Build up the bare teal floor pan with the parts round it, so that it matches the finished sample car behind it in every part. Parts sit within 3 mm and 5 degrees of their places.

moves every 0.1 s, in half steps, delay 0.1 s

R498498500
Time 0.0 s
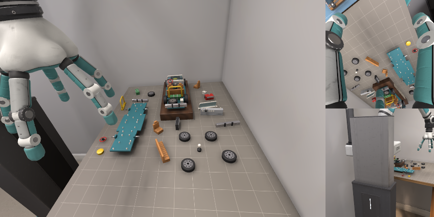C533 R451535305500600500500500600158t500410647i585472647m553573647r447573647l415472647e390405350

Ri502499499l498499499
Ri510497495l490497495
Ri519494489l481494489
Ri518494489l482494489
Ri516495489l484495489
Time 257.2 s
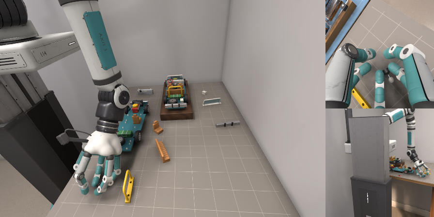C533 R440595305472573438529568567033t500475646i523492646m514520646r485520645l476492646e443448351

Rt500500501i500500501m500500501r500500501l500500501
Rt500502499i498501499m499498499r501499499l502501499
Rt500501500i499500500m499499500r501500500l501500500
R498500501t500502499i498501499m498498499r501499499l502501499
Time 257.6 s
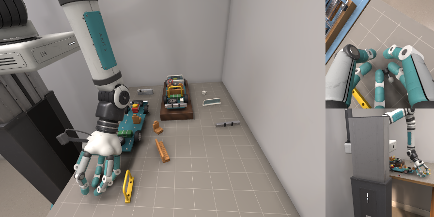C533 R440595305472573438529568567032t500476647i522493647m514519647r486520646l477493647e443448351

Rr501499500
Rl502500499
Ri499500500
Ri499500500l501500500
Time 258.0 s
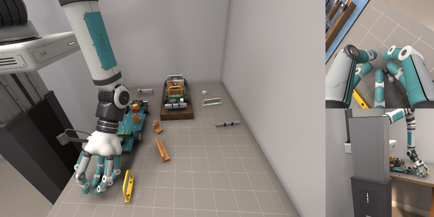C533 R440595305472573438529568567029t500478646i521494646m513518646r486519646l479494646e443449351

R500500502
hold
hold
hold
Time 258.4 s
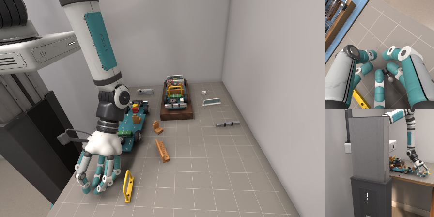C533 R441595305472573438529568567029t500478646i520494646m513518646r486519646l480493646e444449351

R498500501
hold
hold
R500500500
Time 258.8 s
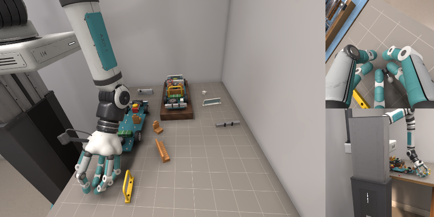C533 R440595305472573438529568567028t500478646i520494646m513517646r486518646l480493646e444449351

hold
hold
R498500501m499500500
hold
Rt500499501i501499501m500501501r501501501l499500501
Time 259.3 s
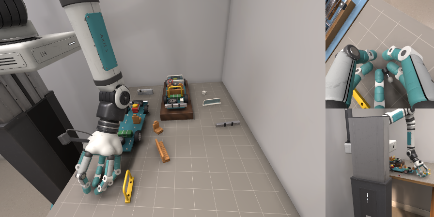C533 R441595305472573438529568567028t500478646i520494646m513517646r486517646l480493646e444449351

R498500500
Rm500502501
R498498500r501502501
R498494500
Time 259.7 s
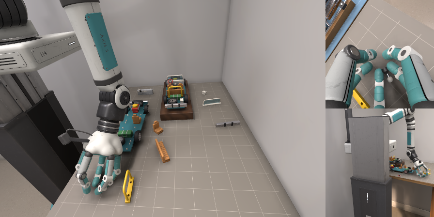C533 R441595305472573438529568567028t500477647i521493647m513517646r486517646l479493647e444449351

R498490500m500502501r501502501
R498490500
Rm499501500
Rr502500500
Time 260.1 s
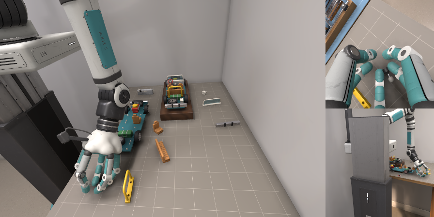C533 R441594305472573438529568567030t500477647i521493647m514519647r486519647l479493647e443448352

hold
hold
hold
Rm498499499r501499499
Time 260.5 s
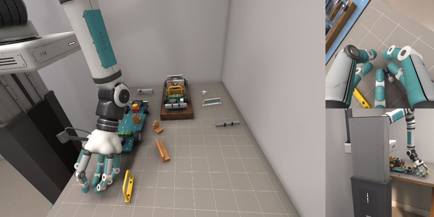C533 R441594305472573438529568567031t500477647i521493647m514520647r487519648l479493647e443448352

R498498501
hold
R500498502m498499499r501499499
hold
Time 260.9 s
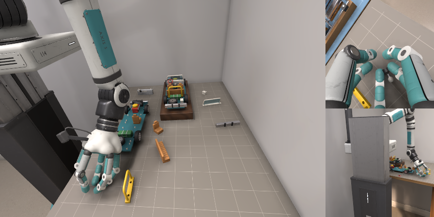C533 R441594305472573438529568567030t500477647i521493647m514519647r487519647l479493647e443448352

Rm498499499
hold
R498500500
R498504500498500500500
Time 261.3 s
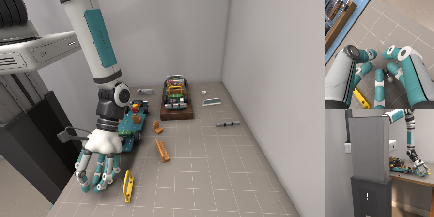C533 R441594306472573438529568567029t500477647i521493647m513519646r487518647l479493647e443448352

R498508501496500501500m498499500
R498506501
R498504500
R498502500r502500500
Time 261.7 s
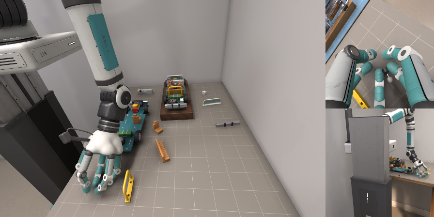C533 R441595306472572436529570566029t500477647i521493647m513518646r486518646l479493647e444450352

Rt500501499i498501499m499499499l502500499
hold
Rr501500500
hold
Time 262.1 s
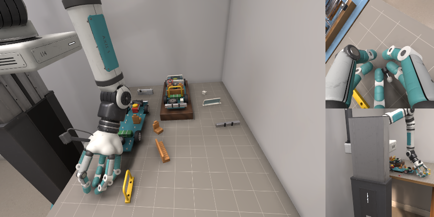C533 R441595306472572436529570566027t500478646i520493646m513516646r487516646l480493646e445450352

R498500501r501501500
hold
hold
R498500500
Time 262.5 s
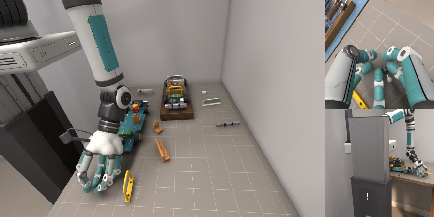C533 R441596306472572436529570566026t500478646i519493646m513516646r486516646l480493646e445450352

hold
R498496500
R498492500
R500488500
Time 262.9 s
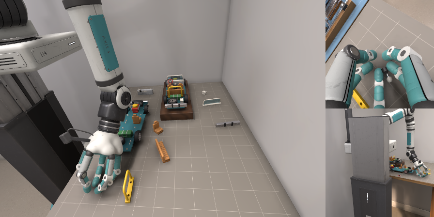C533 R441595306472572436529569566026t500478646i519493646m513516646r486516646l480493646e445450352

R500488500
hold
hold
hold
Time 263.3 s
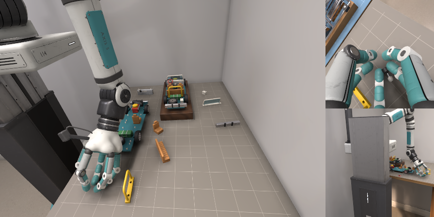C533 R441594306472572436529570566027t500478646i519493646m513516646r486517646l480493646e444448352

R498486501
R499474506503498497500
R501474515515496489500
R501482523527494482500
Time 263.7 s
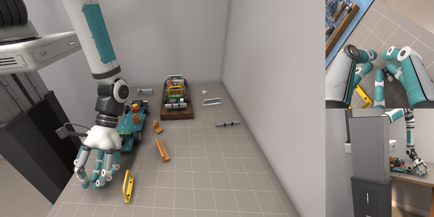C533 R441591307474574438529567568027t500478646i519493646m513516646r486517646l480493646e443445353

R502488527537494474500
R505490530544496469500
R505490532549496468500
R503492530549498468500
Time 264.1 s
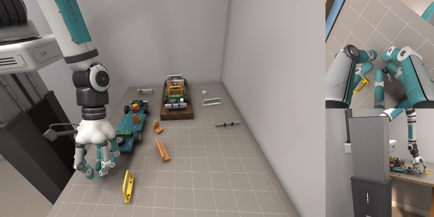C533 R443589313492592461537539584027t500478646i519494646m513516646r486517646l481493646e433433350

R502494525540498477500
R502496519530498485500
R503496515526498486500
R503496515526498488500
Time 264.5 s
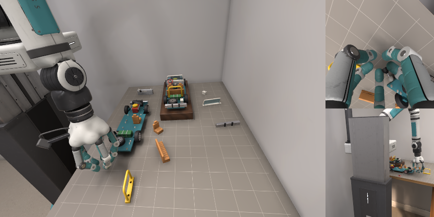C533 R444588319508599487539509591027t500478646i519494646m513516646r486517646l481493646e422427343

R503496521534496486500
R504496528547494484500
R503498532555490486500
R507498532557484487500
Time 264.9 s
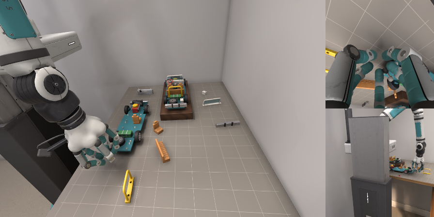C533 R445587325518597516535478591027t500478646i519494646m513516646r486517646l481493646e417428337

R507498530552480490500
R508498529547478495500
R506500528539476499500
R504500526531478501500
